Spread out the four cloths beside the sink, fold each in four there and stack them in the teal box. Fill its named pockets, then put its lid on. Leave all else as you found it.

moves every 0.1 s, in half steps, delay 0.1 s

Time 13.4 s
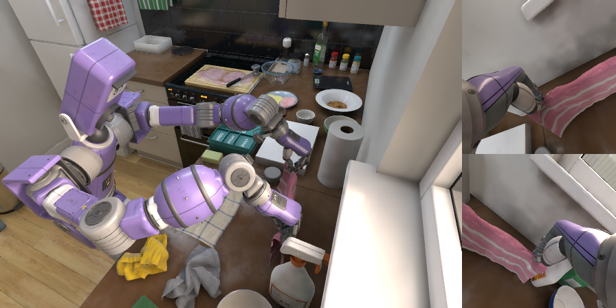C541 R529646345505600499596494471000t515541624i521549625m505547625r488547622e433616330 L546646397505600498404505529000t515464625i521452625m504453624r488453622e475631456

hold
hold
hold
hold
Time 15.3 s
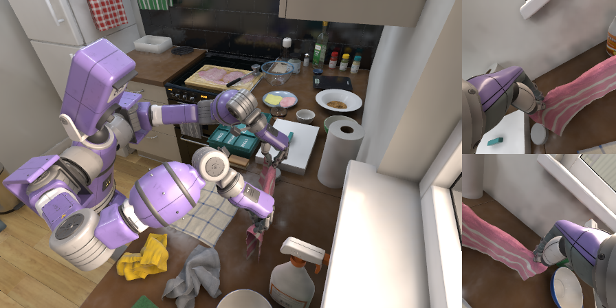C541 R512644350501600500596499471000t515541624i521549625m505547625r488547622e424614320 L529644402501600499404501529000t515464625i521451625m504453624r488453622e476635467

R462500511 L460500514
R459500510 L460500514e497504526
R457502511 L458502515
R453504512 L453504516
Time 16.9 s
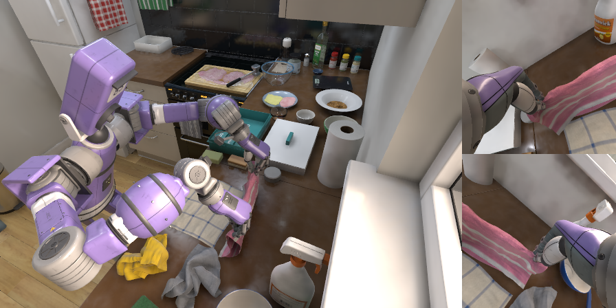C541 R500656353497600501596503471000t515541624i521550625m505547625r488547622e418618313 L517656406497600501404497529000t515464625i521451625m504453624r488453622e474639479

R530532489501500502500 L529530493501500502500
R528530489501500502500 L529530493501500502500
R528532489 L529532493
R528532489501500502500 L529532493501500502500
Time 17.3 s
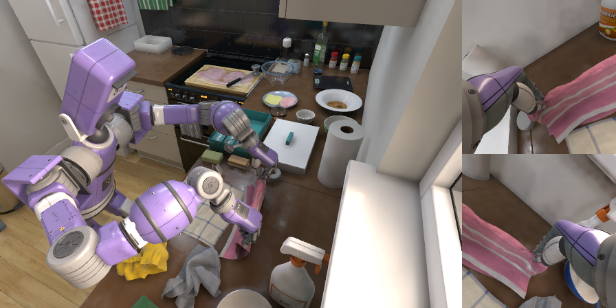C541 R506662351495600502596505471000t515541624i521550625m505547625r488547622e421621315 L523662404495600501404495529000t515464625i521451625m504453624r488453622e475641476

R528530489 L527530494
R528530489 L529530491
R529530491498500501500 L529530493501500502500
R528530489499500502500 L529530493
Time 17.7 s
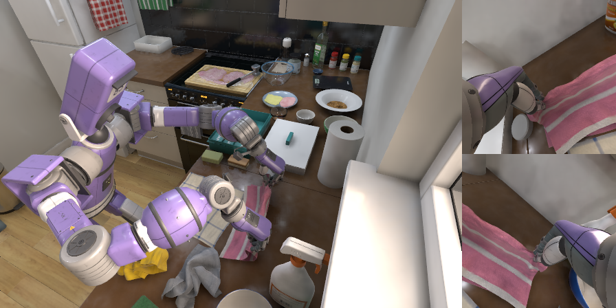C541 R512669350494600502596506471000t515541624i521550625m505547625r488547622e425624318 L529669403494600502404494529000t515464625i521451625m504453624r488453622e475643473

R531528491 L531528493
R530528489 L531528493
R530528489501500502500 L531528493502500501500
R532528488 L533528492
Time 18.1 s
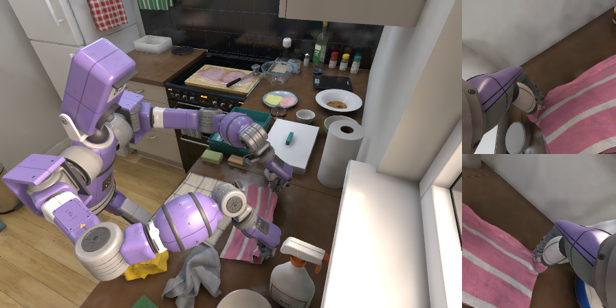C541 R518675348493600502596507471000t515541624i521550625m505547625r488547622e429627322 L535675401493600502405493529000t515464625i521451625m504453624r488453622e475645469

R530526489 L531524493
R529524491 L527524494
R522520491 L524520495
R519516492 L520516496
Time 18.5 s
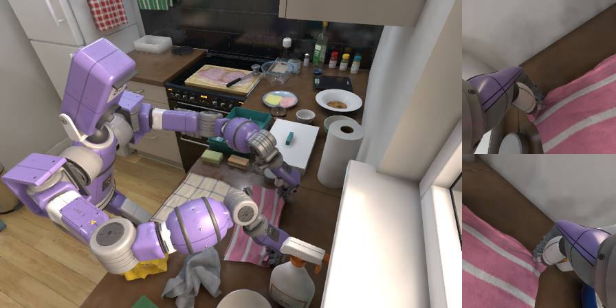C541 R524680346492600503595509472000t515541624i521550625m505547625r488547622e433630326 L541680399492600503405492529000t515464625i521451625m504453624r488453622e475645463

R515510493500500500500 L516512497500500500500
R510508497 L510508499
R505504496 L506504500
hold
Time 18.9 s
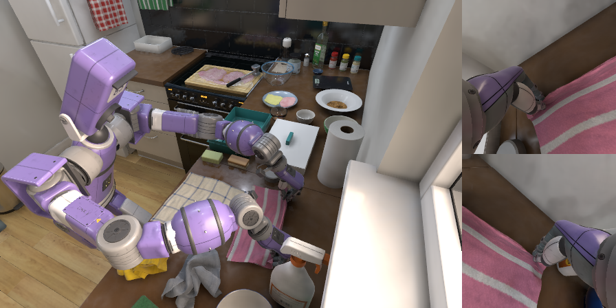C541 R527682345492600503595509471000t515541624i521550625m505547625r488547622e435632329 L544682398492600503405491529000t515464625i521451625m504453624r488453622e475645459

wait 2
Rt505533482i497480490m500492494r499503500 Lt504465483i497519490m501505496r499497500
Rt502510495i500501499m499509500r499511501 Lt502487494i500496500m500489501r499485502
Rt500482500i500525502m499525502r499528501 Lt500514500i500476501m500475502r499468502
Rt500469501i500530500m499535502r500528501 Lt500527501i500473501m500472502r500471500
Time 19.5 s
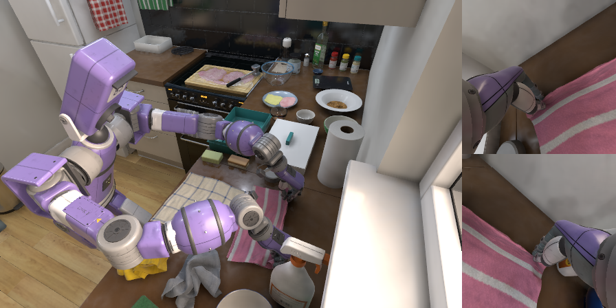C541 R527682345492600503595509471000t515542624i522551626m505549625r487551622e435632329 L544682398492600503405492529000t515462624i522449626m504451624r487449622e475645459

Rt500466501i498526499m500526499r501518499 Lt499532501i498476499m500480500r501481498
Rt500482500i499514498r501510498 Lt500517500i499485499m500486499r501492498
Rt500495499i499505499m500502498r501506499 Lt500505499i500493499
Lm500496500
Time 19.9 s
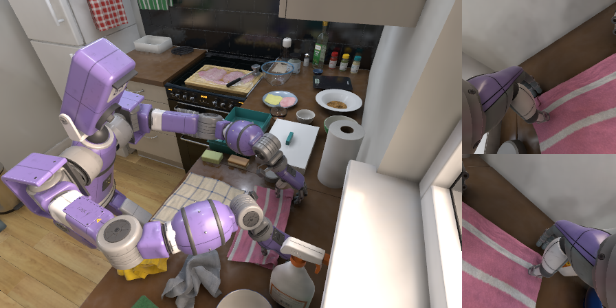C541 R527682345492600502595508471055t515511624i521581625m504582625r487578622e435632329 L544682398492600503405492529052t515489624i521421626m504422625r487420622e475645459

Rt500501500r500502500 Lt500499500
hold
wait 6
R500496500 L500494500
R502488499 L502486499
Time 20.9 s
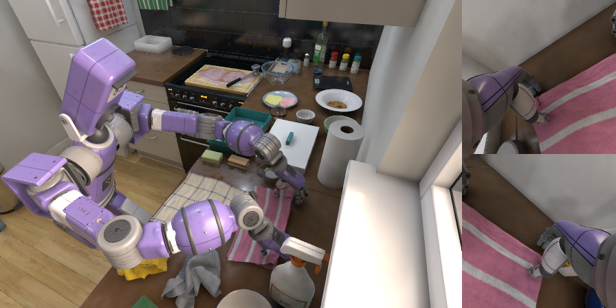C541 R527682345492600503595509471055t515512624i521582625m504582625r487582622e435632329 L544682398492600503405491529055t515488624i521418625m504418625r487418622e475645459

R504474499499500498500 L502472499499500498500
R504464499499500496500 L504460499499500496500
R502456499499500496500 L504454499499500496500
R500456500499500496500 L502460499499500496500
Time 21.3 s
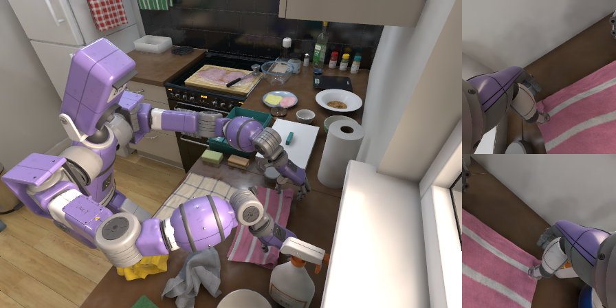C541 R528676345494600502596507471055t515512624i521582625m504582625r487582622e435630330 L545675398494600502404493529055t515488624i521418625m504418625r487418622e475643459

R498458499499500496500 L499470498499502496500
R491462498 L495482497499508496500
R480466497499500498500 L492490494499514496500
R472468496499500496500 L488492493499520498500
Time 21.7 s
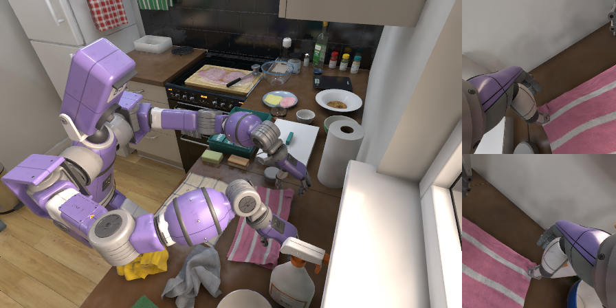C541 R527667344496600501596504471055t515512624i521582625m504582625r487582622e434626328 L544669398497600502406496533055t515488624i521418625m504418625r487418622e475640459

R463470496499500496500 L484492490499526498500
R458472494 L482492489501530498500
R456476492499500498500 L482494489501532498500
R452476493499500498500 L481496487499536498500
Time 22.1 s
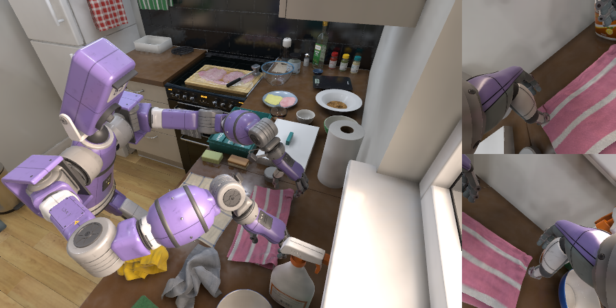C541 R519661343499600500596502471055t515512624i521582625m504582625r487582622e428622321 L541668395499600503414498551055t515488624i521418625m504418625r487418622e475641462

R450476492499500498500e461482466 L479496485499538498500
R452480492 L479496485499536498500
R453482489 L481498487499534498500
R457484490 L483500486499532498500
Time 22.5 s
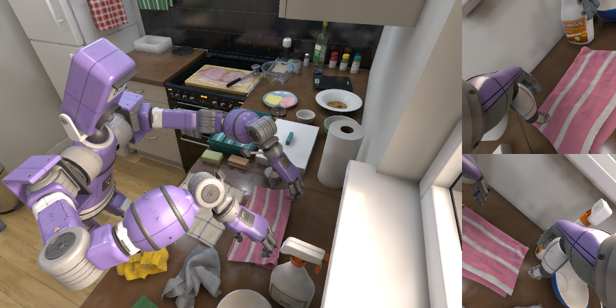C541 R508656341500600500596500471055t515512624i521582625m504582625r487582622e419619314 L537667392502600502431499572055t515488624i521418625m504418625r487418622e475642464

R459484489 L483502486501530498500e499498502
R461486489 L483502486499528498500
R463484488500500500500 L486500488499528498500
R463484488 L485504486499528498500
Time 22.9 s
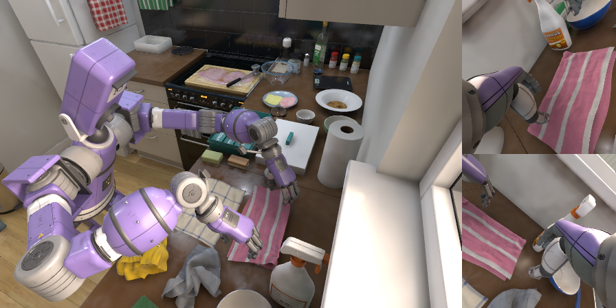C541 R499653339500600500596500471055t515512624i521582625m504582625r487582622e412618309 L533667389504600502449501586055t515488624i521418625m504418625r487418622e475642464

R461486487 L485504486499528498500
R460488485 L485504486499526498500
R462488484 L485504486499526498500
R462488484 L485506486499528498500
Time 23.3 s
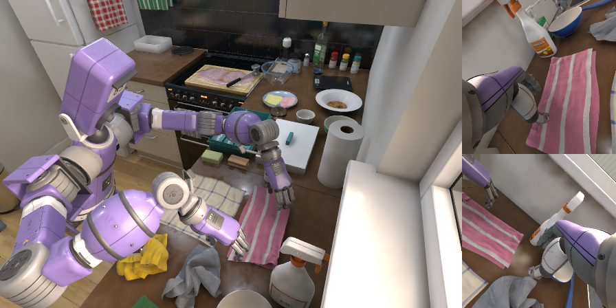C541 R491650336500600500596500471055t515512624i521582625m504582625r487582622e405618305 L530668386506600500468502595055t515488624i521418625m504418625r487418622e475643462

R462488484 L485506486499528498500
R461488482 L485508484499528498500
R459488481 L485508484501528498500
R459490481 L485510484501528498500
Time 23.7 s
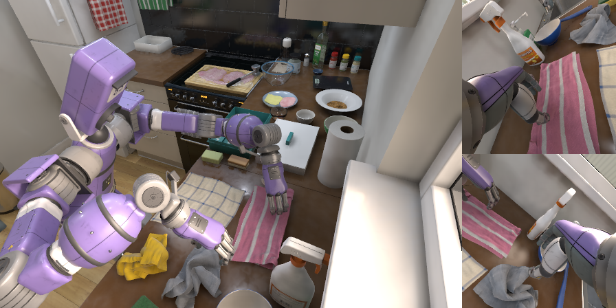C541 R482647332500600500596500471055t515512624i521582625m504582625r487582622e397619301 L527669383508600499488502599055t515488624i521418625m504418625r487418622e475644459

R461492480 L485510484499528498500
R461494480 L485512484499528498500
R461494480 L487512483499526498500
R463494480 L487510483499524498500
